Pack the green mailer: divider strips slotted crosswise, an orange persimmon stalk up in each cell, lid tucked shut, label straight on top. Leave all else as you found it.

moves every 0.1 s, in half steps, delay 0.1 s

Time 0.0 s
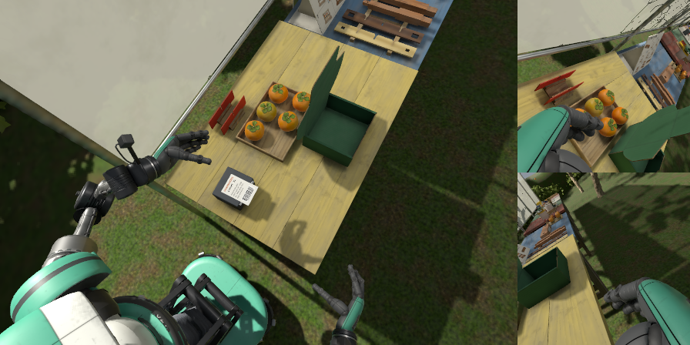C570 R529710244458546578590511542096t515488623i521606624m504606625r487607622l472604602e471726146 L445658327595528511523457413096t515512623i521394624m504394625r487393622l472396602e347696303

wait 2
Li501500500r500511501l500502501
Li502500500m501500500r500542494l502524507
Lm502500500r502564467l506554496
Li502500500r503553448l507562468
Lr502525452l504540454
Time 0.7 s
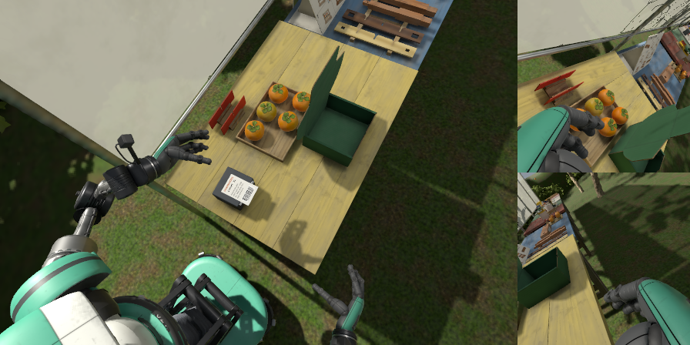C570 R529710244458546578590511542096t515488623i521606624m504606625r487607622l472604602e471726146 L445658327595528511523457413096t515512623i523395624m505394625r488435615l474421609e347696303

hold
Ll501500485
Lr500500498l501500497
Lr500500499l501500498
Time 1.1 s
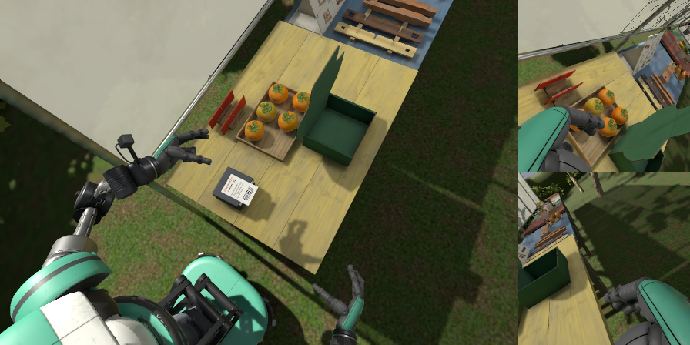C570 R529710244458546578590511542096t515488623i521606624m504606625r487607622l472604602e471726146 L445658327595528511523457413096t515512623i524395624m506394625r490460567l478461564e347696303

Ri501500500r500489501l500498501
Ri502500500m501500500r500458494l502476507 Ll500500498
Rm502500500r502436467l506446496 Ll500500498
Rm502500500r503447447l507438468
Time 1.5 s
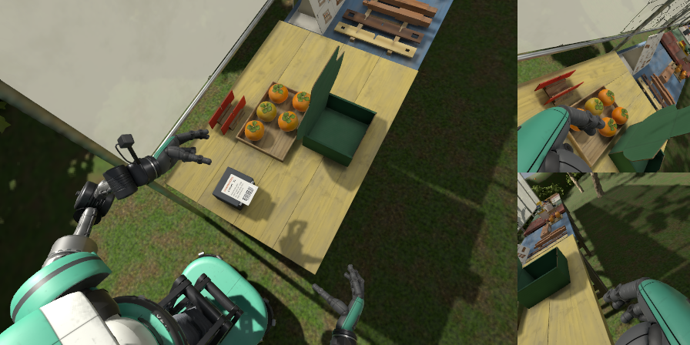C570 R529710244458546578590511542096t515488623i523605624m505606625r488565615l474579609e471726146 L445658327595528511523457413096t515512623i524395624m506394625r490460566l478461561e347696303

Ri501500500r502475452l504460454
Rl502487464
hold
Rr500500498
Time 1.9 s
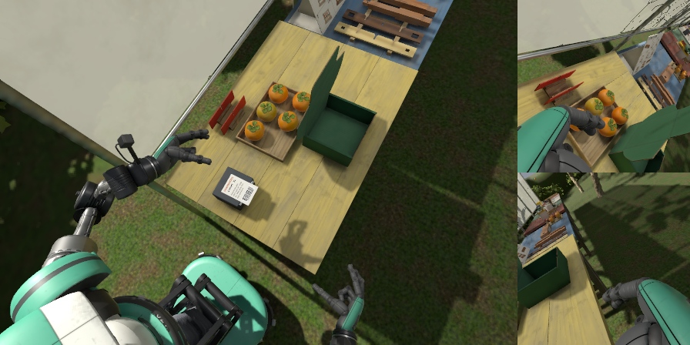C570 R529710244458546578590511542096t515488623i524605624m506606625r490540567l478539564e471726146 L445658327595528511523457413096t515512623i524395624m506394625r490460566l478461560e347696303

Rl501500498
Rr500500499 B501501499
Rl500500498 B503502498
Rl500500498 B504504497
B505505496
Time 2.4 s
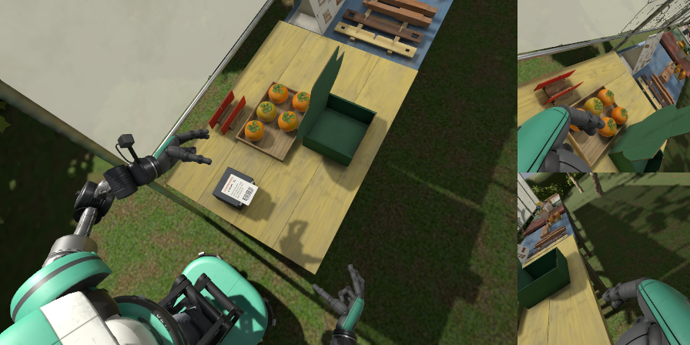C570 R529710244458546578590511542096t515488623i524605624m506606625r490540566l479539562e471726147 L446658327595528511523457413096t515512623i524395624m506394625r490460566l478461560e347696304

Rl500500498 B506506495
B507506495
B508506495
B508507495
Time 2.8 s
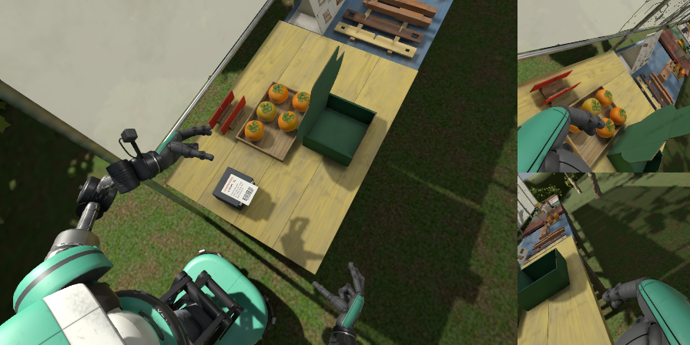C570 R530710247459546579591511540096t515488623i524605624m506606625r490540566l478539560e470726150 L447658331595528510522457413096t515512623i524395624m506394625r490460566l478461560e349696309

B508507494
B508507494
B507506494
B506506495
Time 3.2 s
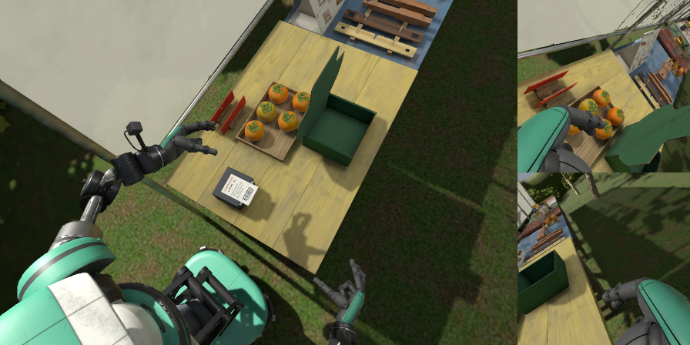C570 R530710249461546580591511539096t515488623i524605624m506606625r490540566l478539560e469726152 L449659334596528508520457412096t515512623i524395624m506394625r490460566l478461560e350696313

B506505496
B505504497
B504503497
hold
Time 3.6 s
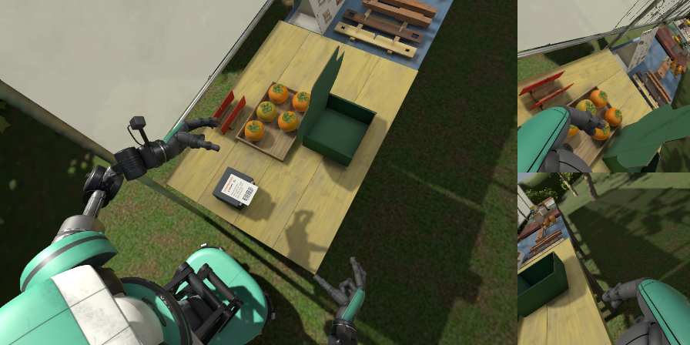C570 R531710250462546580592511538096t515488623i524605624m506606625r490540566l478539560e468726155 L451658337596528507519457412096t515512623i524395624m506394625r490460566l478461560e351696317

L499498498
hold
hold
hold
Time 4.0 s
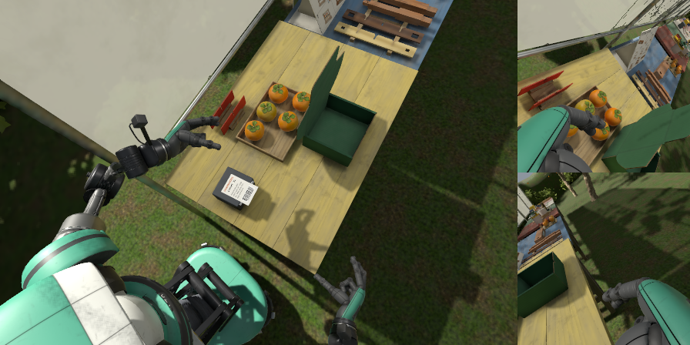C570 R531710250462546580592511538096t515488623i524605624m506606625r490540566l478539560e468726155 L452658337596528507519457412096t515512623i524395624m506394625r490460566l478461560e352696318

hold
hold
hold
hold
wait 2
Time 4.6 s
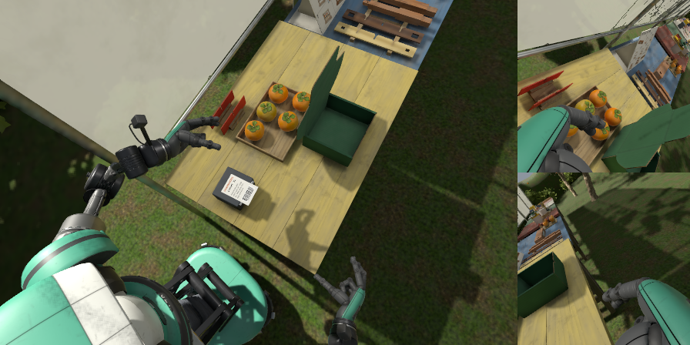C570 R531710250462546580592511538096t515488623i524605624m506606625r490540566l478539560e468726155 L452658337596528507519457412096t515512623i524395624m506394625r490460566l478461560e352696318

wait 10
Rt500505501i500491501m500494500 L518520483493512496500t500495501i500508501m500506500
Rt500511501i500486501m500489500 L536542464485526491500t500489501i500514501m500511500
Rt500511501i500486501m500488500 L549558450480534487500t500489501i500514501m500512500
Rt500513500i500489500m500488500 L554562445479538485500t500487500i500511500m500512500
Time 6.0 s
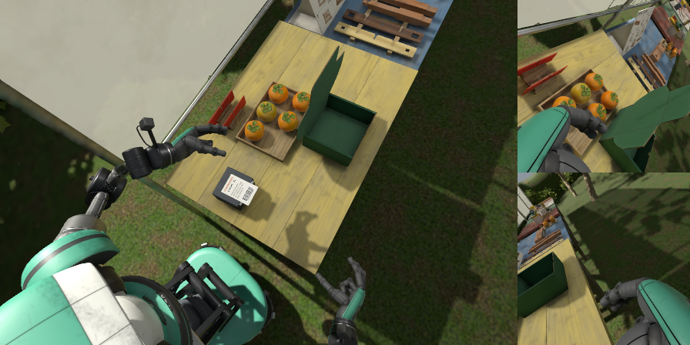C570 R531710250462546580592511538086t515495624i524594626m506599625r490540566l478539560e468726155 L457664332597525494507450414086t515505624i524405626m506402625r490460566l478461560e352699316

Rt500512500i500489500m500488500 L557568442479540485500t500488500i500511500m500512500
Rt500513500i500489500m500488500 L557568440482542486500t500487500i500511500m500512500
Rt500513500i500489500m500488500 L551570435487542489500t500487500i500511500m500512500e497536466
Rt500511500i500495500m500489500 L544568431493542489500t500489500i500505500m500511500e494528470
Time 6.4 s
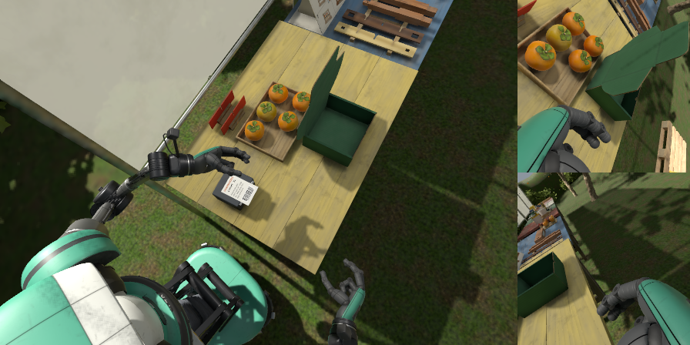C570 R531710250462546580592511538058t515510624i524581626m506584625r490540566l478539560e468726155 L468677318592512463477440424058t515490624i524419626m506416625r490460566l478461560e352710307

Rt500503500i500495500m500495500 L537568426502542491500t500497500i500505500m500505500
Rt500502500m500496500 L529568422508542492500t500498500m501504500
Rt500499500i500498500m500499500 L520566420514540492500t500501500i500501500m500501500
Rt500507499i500496499m500495499r500500499l501500499 L514564418521540494500t500492499i500504499m500505499r500500499l501500498
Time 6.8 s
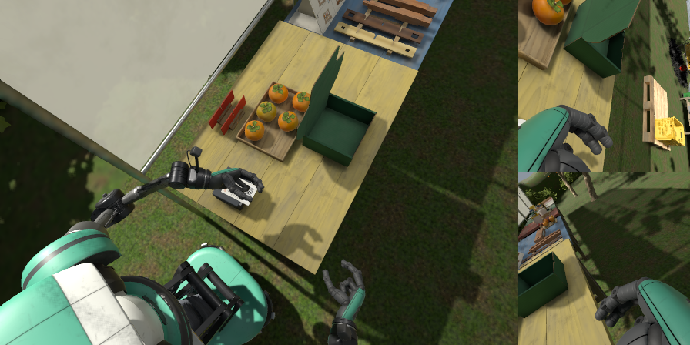C570 R531710250462546580592511538044t515516624i524575626m506576625r490540566l478539560e468726155 L475691301578507437452443433044t515484624i524425626m506424625r490460566l478461560e351715302

Rt500501500i500499500m500499500r501500500l501500500 L511562416525540493500t500499500i500501500m500501500l501500499
Rt500504500i500498500m500498500 L510560419525538493500t500496500i500503500m500502500
Rt500499500i500502500m500501500 L508548434521532494500t500501500i500499500m500499500
Ri500501500r499500500 L506536451518522497500m500499500r500500501
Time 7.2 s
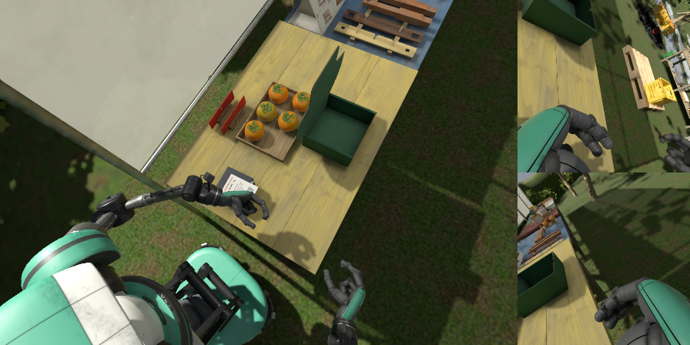C570 R531710250462546580592511538038t515520624i524573625m506573625r491540566l479539559e468726155 L477706282556518419430459442038t515480624i524427625m506427625r490460566l479461559e352718299

Rr499500500 L504518474510512499500t500501500
L500506492
hold
L498500501500500500500
hold
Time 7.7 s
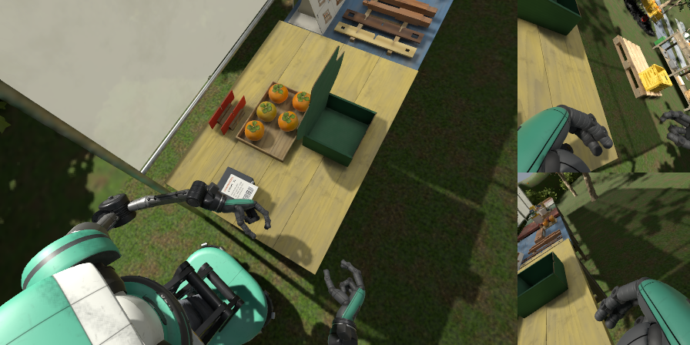C570 R531710250462546580592511538040t515519624i524574625m506574625r490540566l479539559e468726155 L477708279552521417427461444040t515481624i524426625m506426625r490460566l479461559e352718299

hold
B500499504
B499498511
B499496520
B499494528
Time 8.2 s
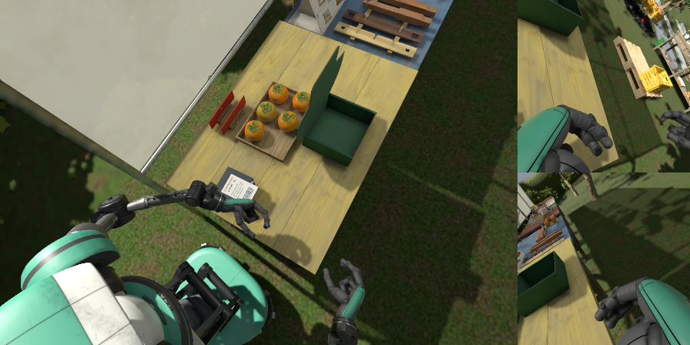C570 R531710252461546580592511539040t515519624i524574625m506574625r490540566l479539559e469726156 L476708279553521418427461443040t515481624i524426625m506426625r490460566l479461559e351718298

B499493536
B498492544
B498490551
B498488557
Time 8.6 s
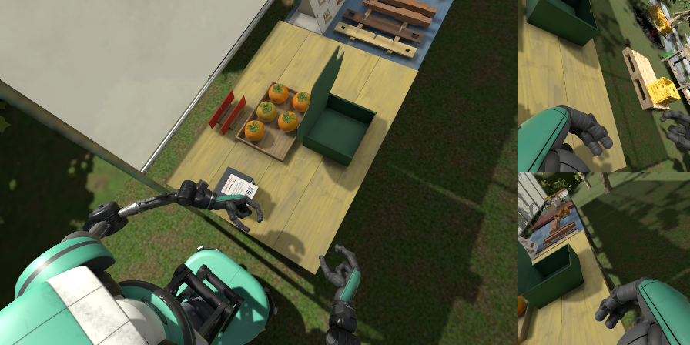C570 R527710265452546574586511550040t515519624i524574625m506574625r490540566l479539559e478726163 L469708286562521425435461435040t515481624i524426625m506426625r490460566l479461559e342718287

B497487563
B497486569
B497485574
B498485578
